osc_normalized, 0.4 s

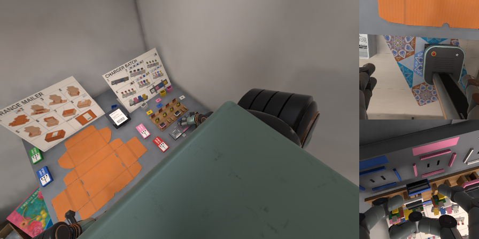R 410 -374 47, 71 14 -69, 4 97 24, 21, tips 0 -31 138, 12 36 146, -12 -22 98. L 250 269 141, 0 0 -100, 0 -100 0, 126, tips 0 75 145, 12 -74 147, -12 -74 147. Base. Camera 98 -46 816, 36 -35 -86, -69 -72 0

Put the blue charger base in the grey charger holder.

[0.052, -0.001, -0.054, -0.004, -0.005, -0.003, 0.66, 0.000, 0.000, 0.000, 0.000, 0.000, 0.000, 0.000, 0.000, 0.000, 0.002, 0.000, 0.000, 0.000, 0.000, 0.000, -1.00, 0.000, 0.000, 0.000, 0.000, 0.000, 0.000, 0.000, 0.000, 0.000, 0.000, 0.000, 0.000]
